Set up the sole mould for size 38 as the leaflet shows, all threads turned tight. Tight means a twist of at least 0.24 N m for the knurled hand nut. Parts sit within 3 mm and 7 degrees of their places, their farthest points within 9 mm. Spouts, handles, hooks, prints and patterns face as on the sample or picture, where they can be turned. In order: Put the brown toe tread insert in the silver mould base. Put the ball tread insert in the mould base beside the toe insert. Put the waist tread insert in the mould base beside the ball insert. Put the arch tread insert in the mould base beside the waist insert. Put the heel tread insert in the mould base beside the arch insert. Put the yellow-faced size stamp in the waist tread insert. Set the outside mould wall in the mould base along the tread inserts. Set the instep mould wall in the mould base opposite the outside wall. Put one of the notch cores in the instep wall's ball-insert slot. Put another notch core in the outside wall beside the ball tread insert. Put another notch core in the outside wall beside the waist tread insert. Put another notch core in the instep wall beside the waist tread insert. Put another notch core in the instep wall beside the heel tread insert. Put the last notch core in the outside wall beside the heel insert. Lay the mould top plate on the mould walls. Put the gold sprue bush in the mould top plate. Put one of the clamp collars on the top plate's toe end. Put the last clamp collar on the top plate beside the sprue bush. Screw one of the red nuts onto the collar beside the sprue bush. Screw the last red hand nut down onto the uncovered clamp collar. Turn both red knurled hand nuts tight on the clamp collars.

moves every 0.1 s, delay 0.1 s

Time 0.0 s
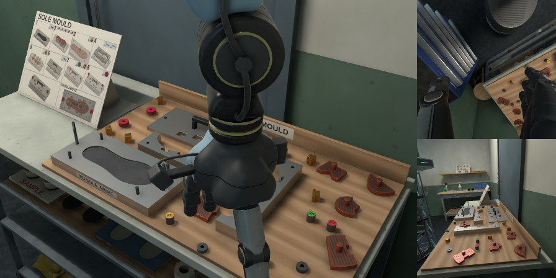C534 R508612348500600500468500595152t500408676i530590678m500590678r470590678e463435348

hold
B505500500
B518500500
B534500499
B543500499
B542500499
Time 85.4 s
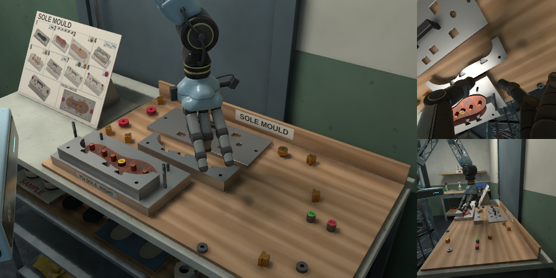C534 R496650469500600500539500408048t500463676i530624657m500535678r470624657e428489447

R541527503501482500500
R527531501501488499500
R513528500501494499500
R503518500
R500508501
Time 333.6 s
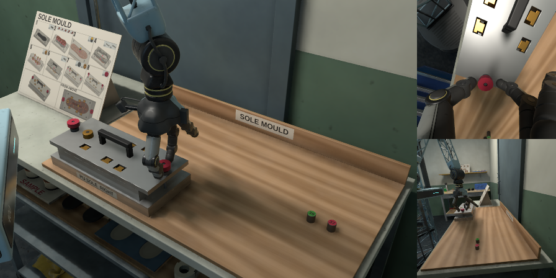C534 R473655453501600500532500595042t500466676i530622659m500531678r470625657e430480431

Rt500502500i500502498m500498500
R500500499500502500500t500505500m500495500
R500500500500503500500
R500500500500503500500t500505500i500503497m500496500
R500499500500504500500t500499500m500496500
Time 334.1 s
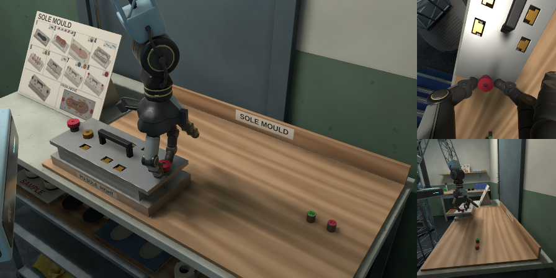C534 R473655453500600500534500594035t500470676i530621660m500527678r470625657e430481431

R500499500500506500500t500499500m500496500
R500500500500510500500m500496500
R500500500500517500500m500495500
R500500500500526500500t500508498i500503497m500490497r500499501
R500500499500540500500t500517495i500499500m500477491r500496504e487503514
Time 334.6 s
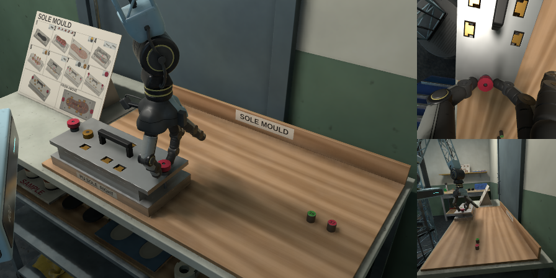C534 R473655453500600500553500585031t500469676i530620661m500523678r470625657e428481432

R500500499500551500500t500524491i500496503m500466483r500492507
R500500499500555500500i500494504r500491507
R500500499500555500500t500523491i500496503m500465483r500492506e481507521
R500499499500555500500i500498502r500492506
R500499499500555500500i500499500r500492505
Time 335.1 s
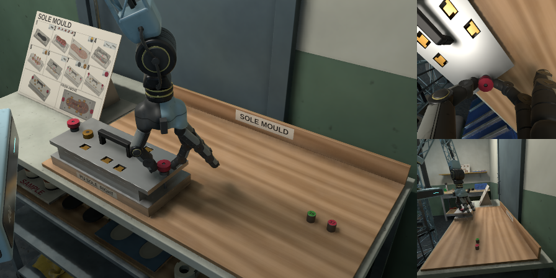C534 R473655453500600500598500521026t500472675i530609669m500522678r470615665e421483441

R500500499500554500500r500492505
R499499499499553500500i500498501r500494504e478510523
R499499499499552500500i500494504r500493504
R499500500500551500500i500493504r500495503
R499500500500550500500e480513520
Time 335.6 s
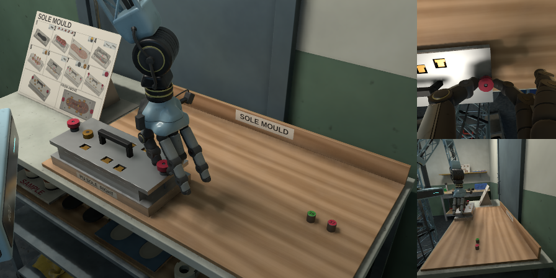C534 R473655452500600500573500431026t500473675i530606671m500522678r470604672e411488452

R499499500500550500500
R499499500500550500500i500498501r500499500e479515521
R499500500500549500500
R499499500500548500500i500497501m500464483r500498500
R499499501500547500500t500522492r500497501
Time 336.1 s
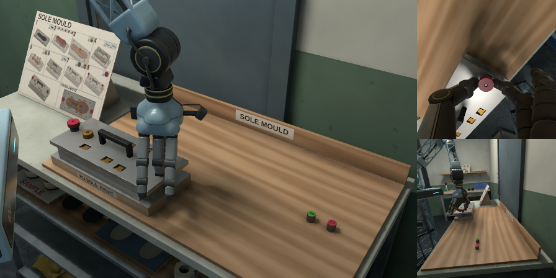C534 R473655452500600500492500400026t500473675i530600674m500522678r470600674e401495462

R499500501500546500500i500498501m500465483r500496502e483516517
R499499501500546500500i500497501r500496502
R499499501500546500500
R499500501500546500500e485516515
R500499501500546500500
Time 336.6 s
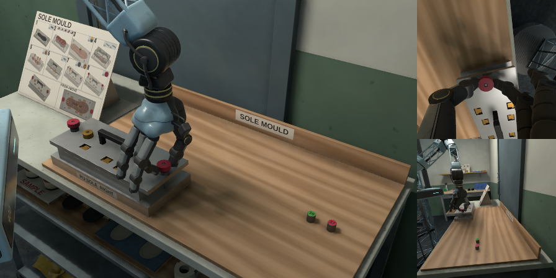C534 R473655452500600500421500439026t500473675i530595676m500522678r470595676e394503470

R500499502500540500500
R500500501500523500500
hold
R500499501
hold
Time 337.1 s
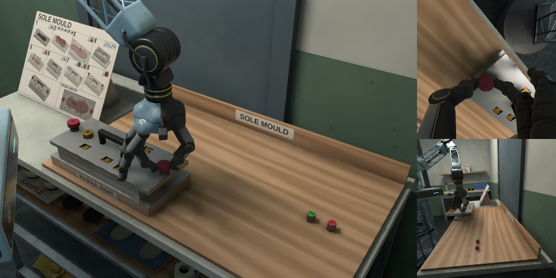C534 R472655452500600500401500487026t500473675i530594676m500522678r470595676e389509475

Rt500514495m500478491
R500500501t500502499m500496499
Rt500499500m500501500
hold
Rt500499500
Rm500500499
R500496500t500496500m500503500
R500486500t500491500i500514493m500510500r500514493e492493495
R499477500500495500500i500520489m500510500r500519489e487486489
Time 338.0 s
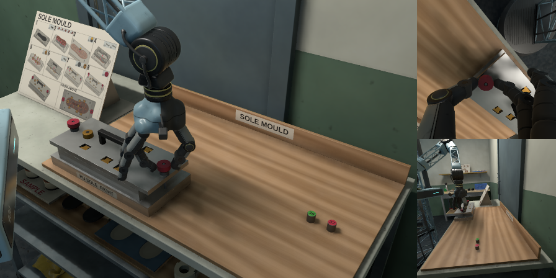C534 R472655453500600500401500487033t500469676i530594676m500526678r470595676e389508474

R494472503500482500500t500496500i500523486m500506500r500518489e484478481
R491474506500470500500i500515489r500515489e486473476
R488481508500462500500t500501500i500510492r500512491e490473475
R487490509500459500500i500506495r500509493e495476476
R487495510500458500500e499479477
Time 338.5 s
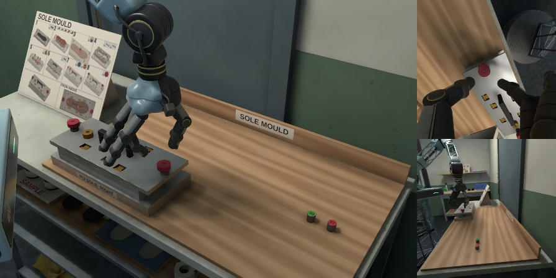C534 R469643455500600500412500452048t500463676i530620661m500534678r470620661e382497465

R487496510500458500500i500502498e502480478
R486497509500458500500e503481478
R486499509500458501500e505483480
R486500509500458501500i500503497e507485481
R487500510501458500500e508486481
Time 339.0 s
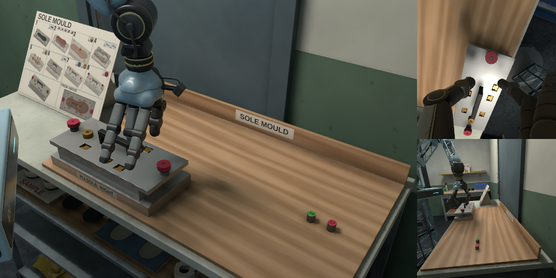C534 R462641460500600500469500405048t500463676i530622659m500534678r470624657e383487453

R487500509501458500500
R487500509500457500500
R487500510500457501500
R487500510500458501500
R486500509500458500500
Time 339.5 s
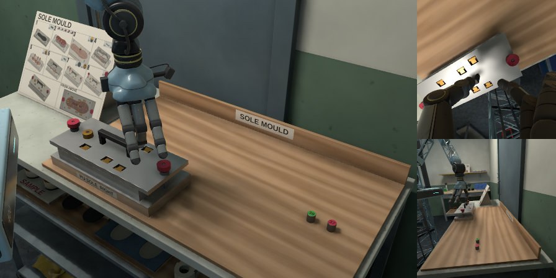C534 R456641464500600500537500407048t500463676i530622659m500534678r470624657e388480444

R486501509501458500500e507493488
R486501509501458501500
R487501509500458501500
R487500509500458500500
R486500510500458500500
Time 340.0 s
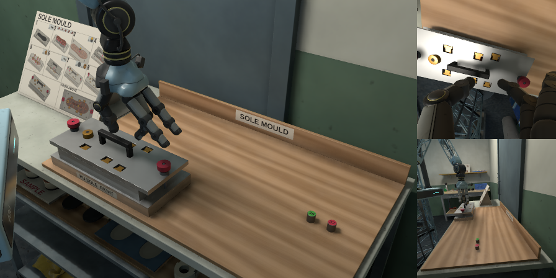C534 R448642470500600500594500465048t500463676i530622659m500534678r470624657e392477438

R487500510501458500500
R487500509500458501500
R487500508500458501500e506497495
R487500509500458501500
R486501510501458500500
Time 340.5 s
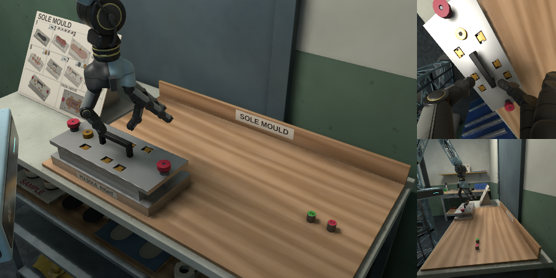C534 R441642475500600499592500540048t500463676i530622659m500534678r470624657e395475434

R487501510501458500500
R487500509500458500500
R487500510500458500500
R487501510500458501500
R487501509500458501500
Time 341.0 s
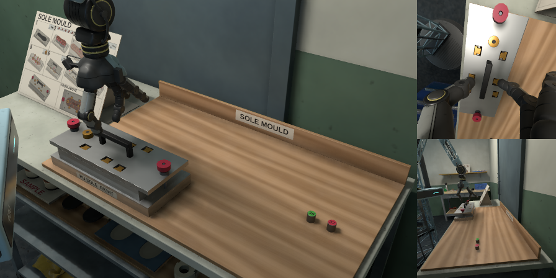C534 R434643480501600500539500592048t500463676i530622659m500534678r470624657e399474432

R487500509500458501500e506500499
R486500509500458500500
R486501509500458500500
R487501509500458501500
R487500509500457501500
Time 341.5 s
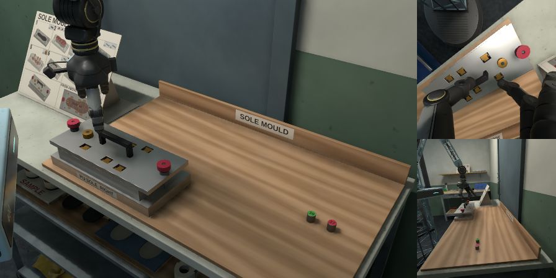C534 R427643485501600500465501594048t500463676i530622659m500534678r470624657e402474432

R487500510501457501500
R487501510501458500500
R487501510500459500500
R486501509500458500500e506503502
R486500509500458501500e507503502
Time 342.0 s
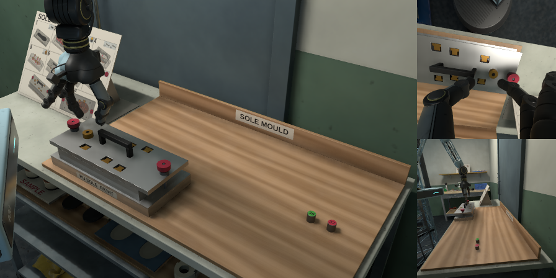C534 R421643489501600500413501550048t500463676i530622659m500534678r470624657e407475432

R487501509500458501500
R488501510500458501500
R487503510500458500500
R487504509501458500500
R486506509501458501500
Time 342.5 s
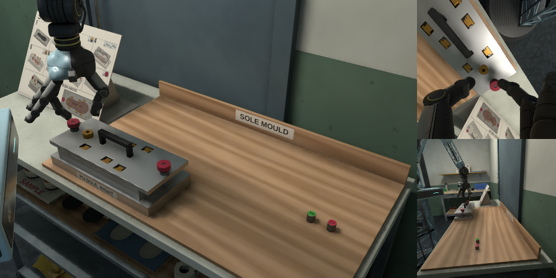C534 R414644495500600500403500476048t500463676i530622659m500534678r470624657e412477434

R487508509500458501500
R487513509500458500500e512512515
R488518509500462500500e510514519
R491522506500473500500e508515521
R495521503500485501500e505513518
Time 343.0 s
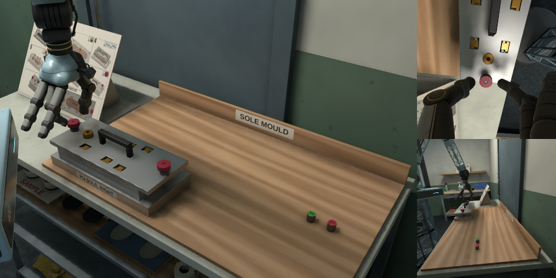C534 R407649499500600500446500416048t500463676i530622659m500534678r470624657e419482440

R498512501501494501500e502507510
R499503500501498500500e500502502
hold
hold
R500500500500502500500t500502500i500502498m500497500
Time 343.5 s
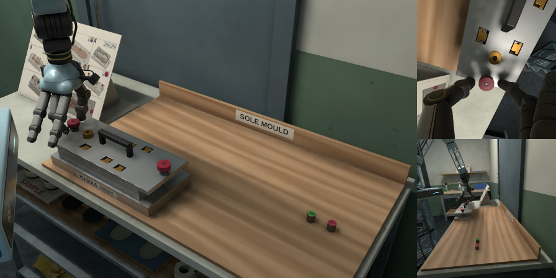C534 R406655501500600500464500407048t500463676i530622659m500534678r470624657e420485445

Rt500505500m500495500
Rm500495500
R501500500500501500500t500504500i500503497m500495500
Rt500504500m500495500
R500500500500501500500t500504500m500495500
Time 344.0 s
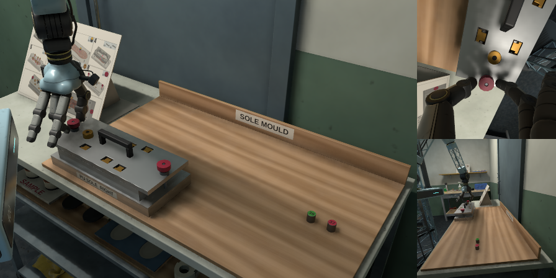C534 R405655501500600500463500407039t500467676i530621660m500530678r470624657e420485445

R500500499500502500500t500504500m500495500
R500499499500503500500t500504500m500499500
R500499500500505500500t500504500m500501500
R500500500500508500500t500507498i500502498m500487496r500499501
R500500500500514500500t500515494i500499501m500473489r500495504
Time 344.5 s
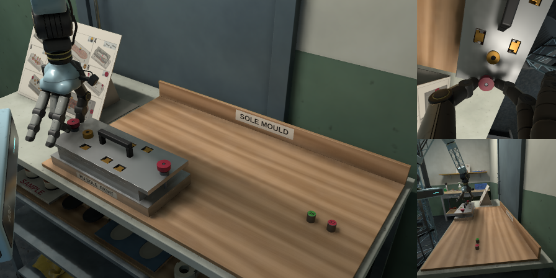C534 R406655501500600500458500409031t500472676i530621661m500526678r470624657e419485445

R500500500500523500500t500522491i500495504m500463483r500491507
R500499500500537500500i500493505r500492506
R499499500500550500500t500522492i500492506r500492506
R499499500500556500500i500492505r500492505e471496504
R499499500500557500500t500522491i500492505r500492505
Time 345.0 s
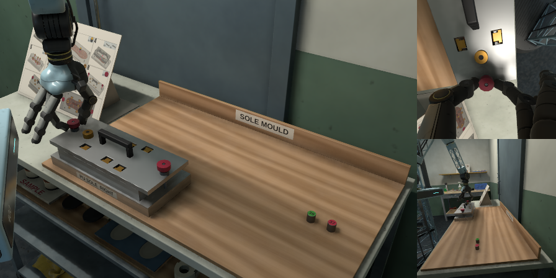C534 R406656501500600500418500443026t500474675i530613667m500523677r470615665e413484446

R500499501500557499500i500494504r500492505
R500499501500557499500i500493504r500492505
R500499501500557500500r500492505
R500499501500558500500i500497502r500492504
R500499501500558500500i500497501e472501504
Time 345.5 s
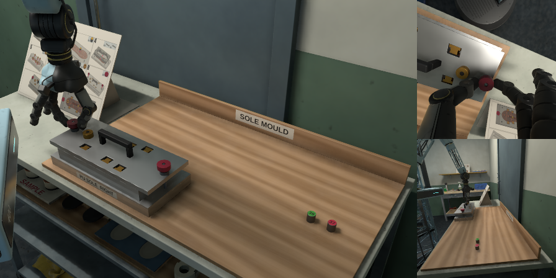C534 R406656501500600500408500540026t500473675i530602673m500523677r470602673e400483448

R500499501500557500500
R500499501500557500500i500499500m500466484r500497501
R500499501500557499500i500497501
R500499501500557499500
R500499501500554500500i500496502e472504504
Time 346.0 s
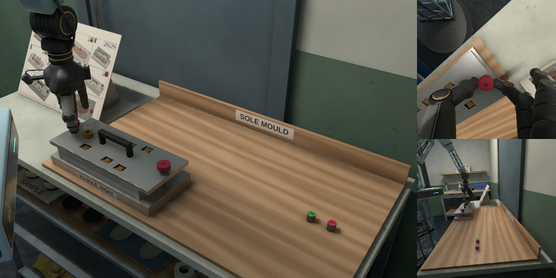C534 R406656501499600501477499597026t500473675i530599674m500522677r470596676e387484450

R500499501500535500500
hold
R500499501
R500499501500500500500
hold
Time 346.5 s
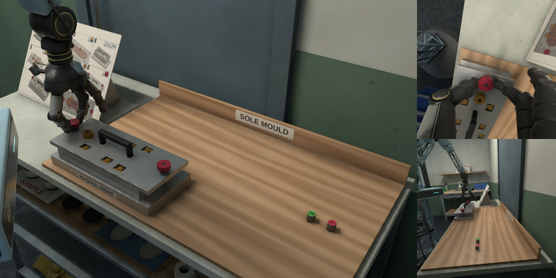C534 R406656501500600501538499593026t500473675i530595676m500522677r470595676e379485451

R500499501500499500500
R500499501500501500500
R500499501500511500500
R500499501500520500500
R500499501500522500500
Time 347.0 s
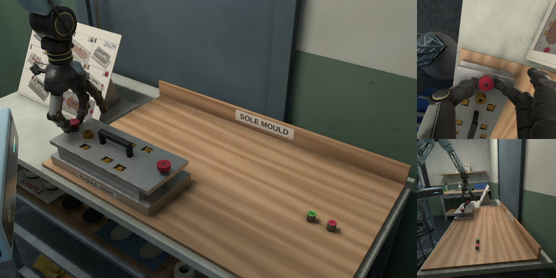C534 R406656501500600500544500590026t500473675i530595677m500522677r470595676e378485451

R500499501500518500500
R500499501500511500500
hold
hold
R500499501500511500500
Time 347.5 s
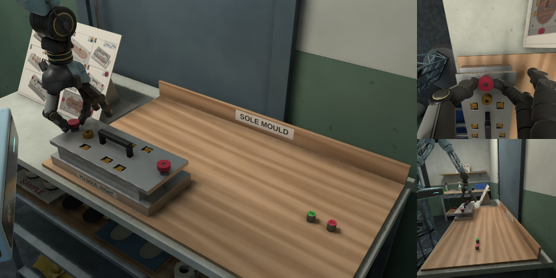C534 R406656501500600501566499575026t500473675i530595677m500522677r470595676e375486451

R500499501500522500500
R500499501500524500500
R500499501500519500500
R500499501500511500500
hold
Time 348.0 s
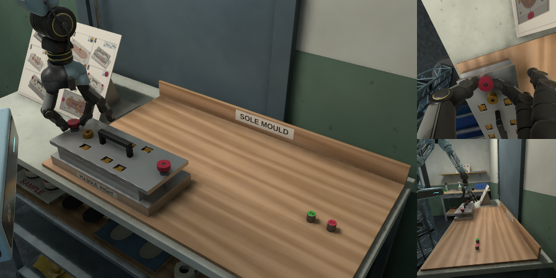C534 R406656501500600501583500556026t500473675i530595677m500522677r470595676e371487452

R500499501500501500500
hold
R500499501500502500500
R500499501500512500500
R500499501500521500500e485505501
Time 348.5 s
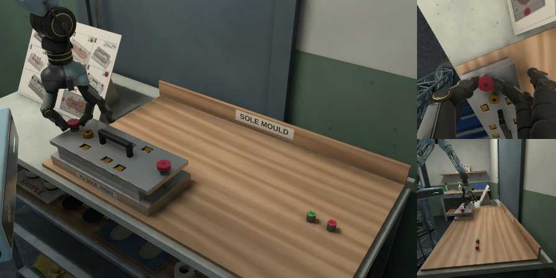C534 R406656501500600501587499550026t500473675i530595677m500522677r470595676e370487452

R500499501500523500500
R500499501500519500500
R500499501500512500500
hold
hold
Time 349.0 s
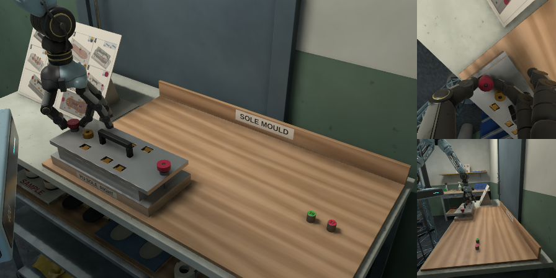C534 R406656501500600501598500520027t500473675i530595677m500523677r470595676e365489452

R500499501500512500500
R500499500500523500500
R500499500500525500500
R501500499499520500500
R500500497499512500500
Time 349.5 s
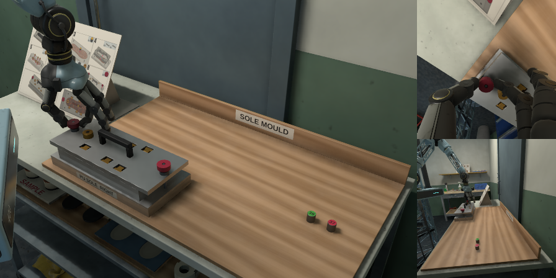C534 R406655502501600501600499496026t500473675i530595677m500523678r470595676e362490453

hold
hold
R500500496500501500500t500517494m500474490
Rt500506498m500491497
Rt500499500m500500501
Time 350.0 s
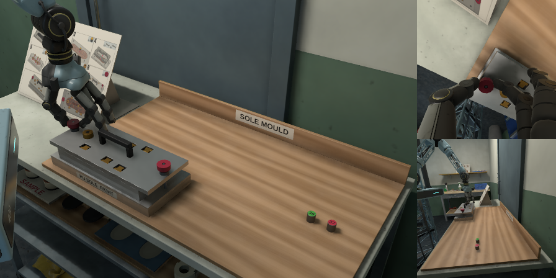C534 R406656502501600501599499486026t500474675i530595677m500523678r470595676e360491453

R500500497499498501500m500500499
R500500497499493501500m500500499
R500500498499486500500t500499500m500500499
R500500499500472500500t500497500m500502500e511496499
R500500499500458500500t500495500i500510495m500506500r500510495
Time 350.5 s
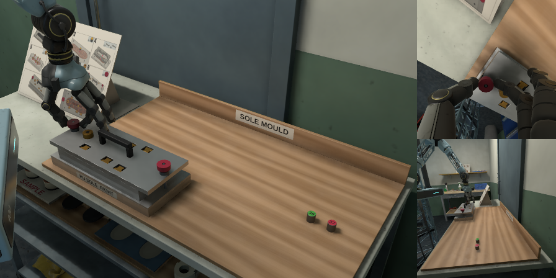C534 R406655501500600501600500491031t500471675i530595677m500525678r470595676e362490453

R501500500500451500500t500495500i500517491m500506500r500517491
R500500500500449500500t500497500i500521487m500504500r500517490
R499500500500449500500t500500501i500518487m500501500r500516489
R500499500500450500500r500513490
R500499500500450500500i500508493e522495497
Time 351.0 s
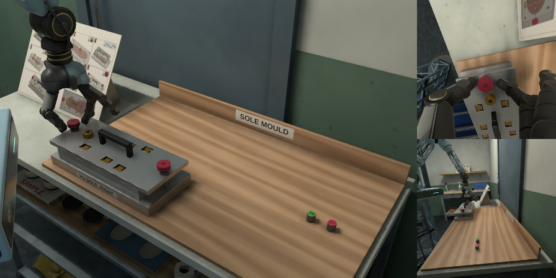C534 R406656501501600501571499570042t500466675i530616664m500531678r470613666e374486451

R500500500499450500500r500506495
R499500500499450500500r500504497
R500499500500454501500i500502499
R500499500500471501500
R500500499500489500500
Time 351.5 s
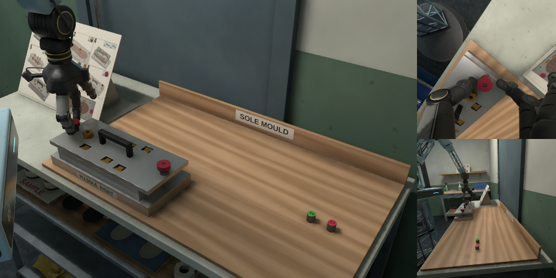C534 R406656501500600500491500600041t500467676i530624657m500531678r470625657e385484450

R499500500
hold
hold
hold
R500500500500501501500t500504500m500497500
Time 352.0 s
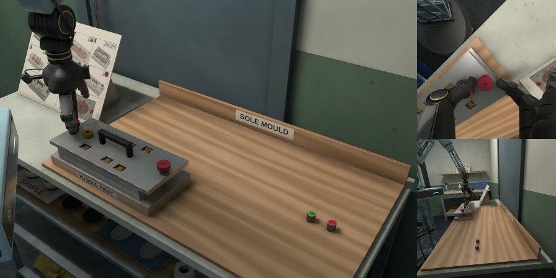C534 R406655501501600500481500598041t500467676i530625657m500531678r470625657e387484450

R501500499500503501500t500506500m500495500
R501500499500503500500t500506500
R500500500500503500500t500500499m500495500
R499500501500505500500m500495500
R500500500500508500500t500499499m500495500
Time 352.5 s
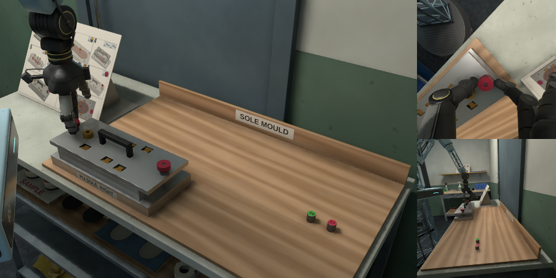C534 R406655501500600500484500599033t500471677i530625657m500527678r470625657e387484450

R500500500500514500500m500495500
R500500500500518500500t500501500m500499500
R500500500500513500500t500510497i500498502m500486495r500496503
Rt500519494i500494505m500474489r500493506
Rt500525491i500492507m500466483r500493506
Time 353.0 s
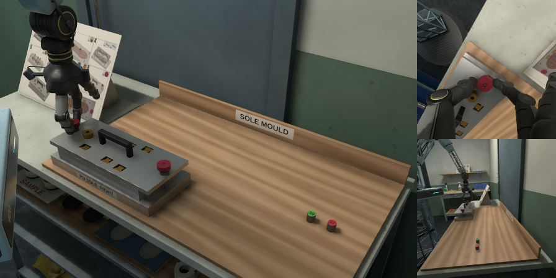C534 R406656502500600500507500600030t500469676i530625657m500522678r470624658e384484450

Ri500493506r500492506
Rt500524491i500492506m500466483r500492506
Ri500491506m500466484r500492506
Ri500493505r500492505
R501498499i500492505r500492505
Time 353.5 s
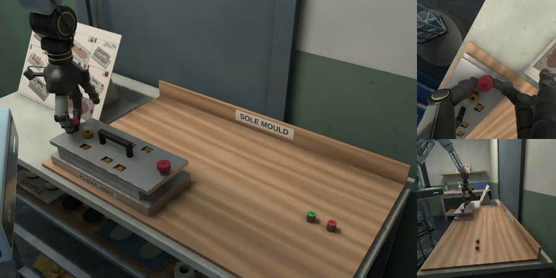C534 R406656501500600500507500600027t500471675i530612667m500521677r470612667e384484450

Ri500492505r500492505
Ri500495503r500492505
Ri500496502r500493504
hold
R500498500500506500500
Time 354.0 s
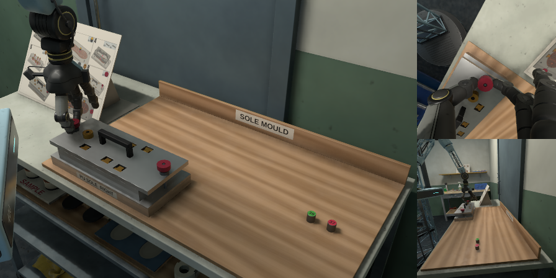C534 R406656501500600501507499600027t500471675i530603673m500521678r470601674e384484450

R500498500500517500500i500497501e487501501
R500498500500523500500
R500499500500522500500i500496501r500499500
R501499499500515500500i500496502
R501499500500508500500
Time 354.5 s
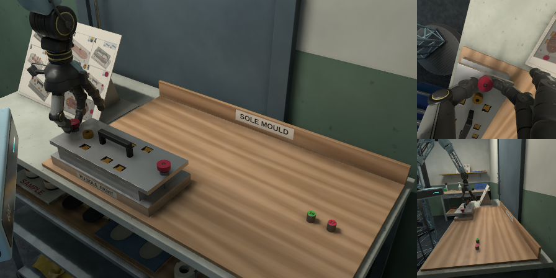C534 R406656501500600501533499594026t500471675i530598675m500521677r470597676e380485451

R500499500i500498501r500498501
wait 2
Rt500512496m500482493
R500500500t500499500i500501500m500499500r500501499
Rm500501500
hold
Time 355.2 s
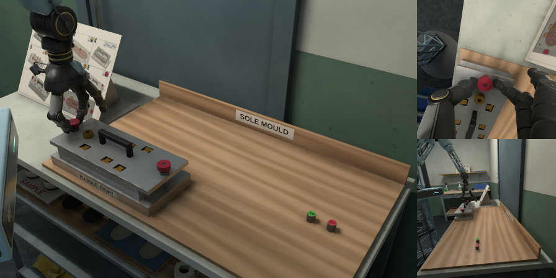C534 R406656501500600501539499592029t500470675i530595676m500522678r470595676e380485451

Rt500500499
R500498500t500499500m500501500
R500490500t500496500i500501499m500505500r500502499
R501481499500501500500t500491500i500515492m500512500r500513493
R505474495500509500500t500491500i500520488m500510500r500517490
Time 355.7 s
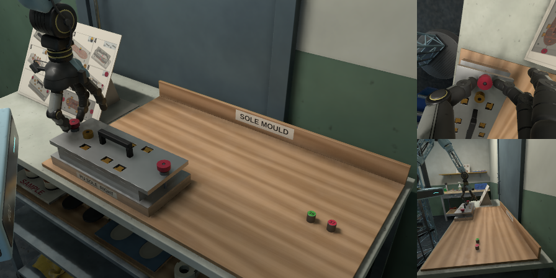C534 R406653502500600501539499592036t500467675i530596676m500526678r470597675e379484450

R510473491500520500500t500495500i500520487m500506500r500516490
R515479488499529500500t500500501i500513490r500514490
R519486486499535500500t500503500i500510492r500510492
R521492486499538499500t500503500r500508494e490499495
R520495486500538499500i500504497r500505496e489501498
